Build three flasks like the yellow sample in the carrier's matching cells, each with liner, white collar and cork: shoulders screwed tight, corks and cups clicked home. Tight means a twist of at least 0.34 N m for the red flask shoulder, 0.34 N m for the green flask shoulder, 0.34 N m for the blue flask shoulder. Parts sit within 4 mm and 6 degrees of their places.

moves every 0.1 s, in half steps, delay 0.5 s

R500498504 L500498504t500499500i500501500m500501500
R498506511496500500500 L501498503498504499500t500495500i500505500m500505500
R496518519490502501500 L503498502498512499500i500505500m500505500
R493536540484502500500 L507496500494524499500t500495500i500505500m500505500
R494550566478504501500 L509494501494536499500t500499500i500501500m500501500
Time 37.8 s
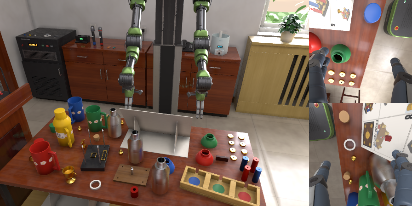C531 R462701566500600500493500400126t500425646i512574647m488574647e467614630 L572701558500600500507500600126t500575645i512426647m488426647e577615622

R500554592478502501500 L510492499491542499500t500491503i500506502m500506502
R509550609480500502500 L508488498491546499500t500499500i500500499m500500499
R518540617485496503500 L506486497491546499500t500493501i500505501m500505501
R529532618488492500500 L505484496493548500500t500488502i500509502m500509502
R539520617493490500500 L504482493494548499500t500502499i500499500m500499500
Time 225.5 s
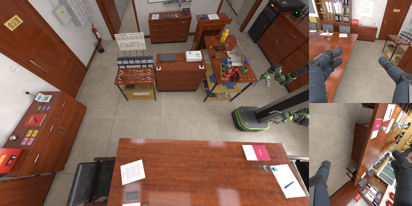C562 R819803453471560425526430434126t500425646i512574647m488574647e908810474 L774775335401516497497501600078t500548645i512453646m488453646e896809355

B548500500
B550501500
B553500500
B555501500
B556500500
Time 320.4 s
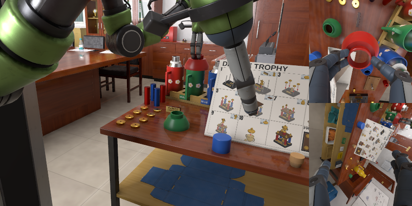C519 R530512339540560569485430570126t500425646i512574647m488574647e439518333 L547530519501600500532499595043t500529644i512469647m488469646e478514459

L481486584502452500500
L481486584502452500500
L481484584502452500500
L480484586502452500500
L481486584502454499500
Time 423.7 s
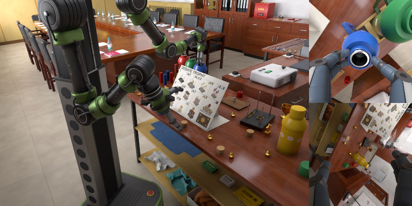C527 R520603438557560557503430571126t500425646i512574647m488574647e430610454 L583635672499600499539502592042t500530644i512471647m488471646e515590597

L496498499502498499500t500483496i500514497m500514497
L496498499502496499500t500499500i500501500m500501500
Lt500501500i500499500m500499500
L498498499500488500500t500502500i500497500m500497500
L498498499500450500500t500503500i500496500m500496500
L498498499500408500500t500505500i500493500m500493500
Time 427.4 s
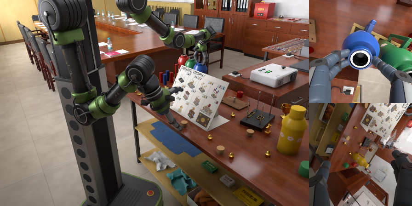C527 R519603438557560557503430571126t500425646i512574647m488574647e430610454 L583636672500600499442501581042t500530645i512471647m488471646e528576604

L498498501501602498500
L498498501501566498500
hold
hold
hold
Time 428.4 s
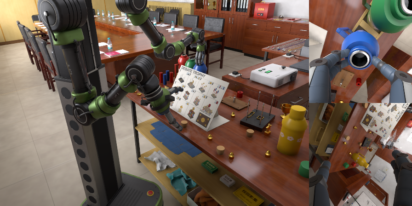C527 R520603438557560557503430571126t500425646i512574647m488574647e430610454 L584636672499600499557501582042t500530644i512471647m488471646e513591598

L498498499500450500500t500503500i500497500m500497500
L498498499500408500500t500503500i500496500m500496500
L498498499500374500500t500506500i500493500m500494500
L498496499502360499500t500506501i500495500
L496496501502356501500t500503501
L496494501502354501500
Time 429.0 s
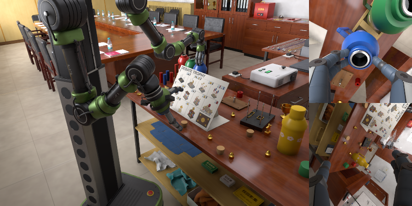C527 R520603438557560557503430571126t500425646i512574647m488574647e430610454 L583636672500600500555501584047t500533645i512469647m488469646e513591597

L496494501501354502500t500499500
L496494499501360502500
L496494499501400504500
L494494500501444504500
hold
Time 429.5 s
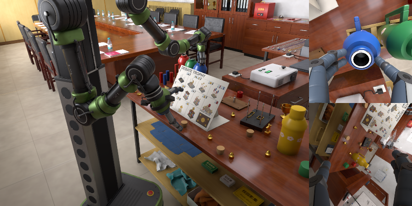C527 R520603438557560557503430571126t500425646i512574647m488574647e430610454 L583636672501600498479502598060t500540645i512463647m488463646e521585599

hold
hold
hold
L498498499500498500500t500495500i500505500m500505500
L499498496499496498500
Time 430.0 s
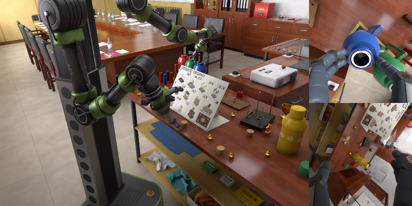C527 R520603438557560557503430571126t500425646i512574647m488574647e430610454 L583636672500600500414500550059t500539645i512463647m488463646e533568608

L497498497499494498500t500495500i500505500m500505500
L497496497499494498500t500495500i500505500m500505500
L498496499500494500500t500499500i500505500m500505500
L498496499500494500500t500501500i500506500m500505500
L498498499500498500500t500499500i500501500m500501500
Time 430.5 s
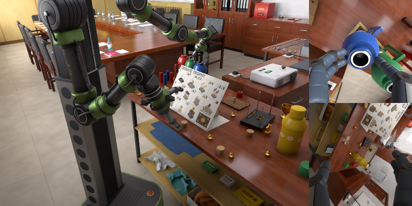C527 R520603438557560557503430571126t500425646i512574647m488574647e430610454 L583636672500600500412500548058t500538645i512463647m488463646e533567608

L498500499500508500500t500485497i500508498m500508498
L496500499500540500500t500472491i500517495m500517495
L498500499500576500500t500465486i500525492m500525492
L498500499500604500500t500467487
L498498499502618499500i500527491m500527491
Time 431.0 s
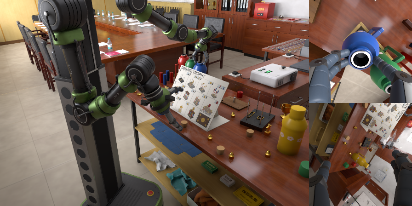C527 R520603438557560557503430571126t500425646i512574647m488574647e430610454 L583636672500600500410500544048t500535646i512470647m488470647e534566609

L496500499502622499500
L496500499502624499500
L496500499502622499500
L498498499501622498500
L498500499501622498500
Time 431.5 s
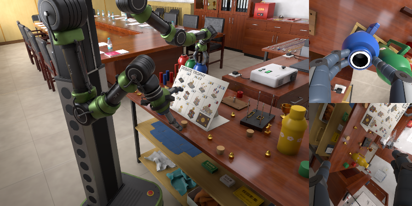C527 R519603438557560557503430571126t500425646i512574647m488574647e430610454 L583636672500600499429501570043t500530644i512471647m488470646e529574605

L498498501501616498500
L500498500501584498500
L498498501501546498500
hold
hold
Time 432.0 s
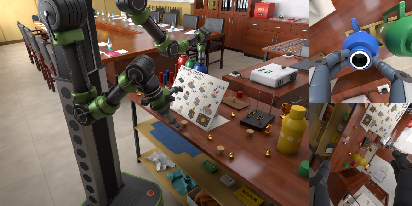C527 R520603438556560557503430571126t500425646i512574647m488574647e430610454 L583636672499600499506501600043t500530644i512471647m488470646e518588598

hold
hold
Lt500483496i500514497m500514497
L498498499500498500500t500499500i500501500m500501500
L498498499500496500500t500501500i500499500m500499500
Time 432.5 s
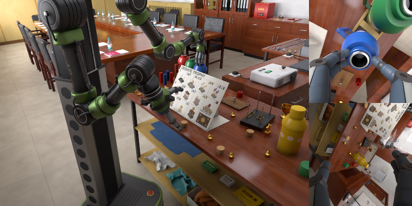C527 R519603438557560557503430571126t500425646i512574647m488574647e430610454 L583636672500600499557501582043t500530644i512471647m488470646e513591597

L498498499500486500500t500502500i500497500m500497500
L498498499500450500500t500503500i500497500m500496500
L498498499500408500500t500505500i500493500m500494500
L498498499502374499500t500506500i500494500
L498496499502360501500i500496500m500497500
L498494501502354501500t500501501
L498494501502354501500
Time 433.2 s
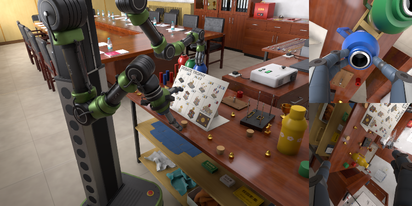C527 R520603438557560557503430571126t500425646i512574647m488574647e430610454 L583636672500600499555501584048t500533645i512469647m488468647e513591597

L496494501502354501500
L496494499501362502500
L494492500501400504500
L494492500501444502500
hold
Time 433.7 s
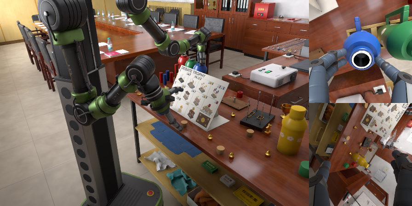C527 R520603438557560557503430571126t500425646i512574647m488574647e430610454 L583636672501600498479502598060t500539645i512463647m488463647e521585599

L496496499500494500500
hold
L498498499
hold
hold
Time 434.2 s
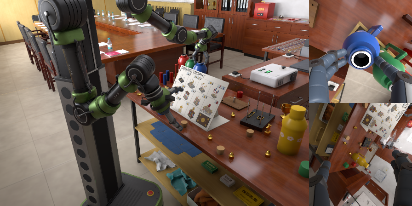C527 R520603438557560557503430571126t500425646i512574647m488574647e430610454 L583636672500600500414500550059t500539646i512463647m488463647e532569608

L498498499500498500500t500495500i500505500m500505500
hold
L498498499500496500500t500495500i500505500m500505500
L498496499500494500500t500494500i500505500m500505500
L500496500500494500500t500494500i500505500m500505500
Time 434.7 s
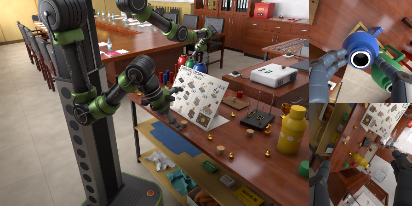C527 R520603438557560557503430571126t500425646i512574647m488574647e430610454 L583636672500600500412500548059t500538646i512463647m488463647e533568608

L498496499500494500500t500500499i500506500m500505500
L498498499t500494498i500504499m500504499
L498500499500506500500t500480494i500513497m500513497
L498500499500540500500t500468488i500521493m500521493
L498500499499578498500t500465486i500525492m500525492
